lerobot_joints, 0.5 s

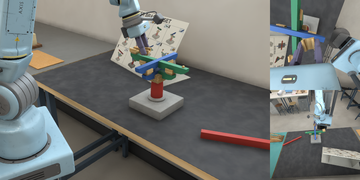R joints 41 10 52 119 159 -57 98, 475 -16 1064, 24 -28 -93, -76 -65 -1, 30. Torso joints 491. Base. Camera 14 -752 1352, 45 77 -45, 86 -50 0
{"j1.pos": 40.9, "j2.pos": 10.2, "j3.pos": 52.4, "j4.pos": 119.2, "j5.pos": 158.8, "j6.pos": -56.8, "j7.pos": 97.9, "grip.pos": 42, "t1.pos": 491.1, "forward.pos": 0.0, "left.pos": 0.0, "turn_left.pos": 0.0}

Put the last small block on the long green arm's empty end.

{"j1.pos": 34.9, "j2.pos": 23.1, "j3.pos": 43.2, "j4.pos": 100.5, "j5.pos": 158.8, "j6.pos": -73.9, "j7.pos": 115.5, "grip.pos": 34, "t1.pos": 491.2, "forward.pos": 0.0, "left.pos": 0.2, "turn_left.pos": 0.0}
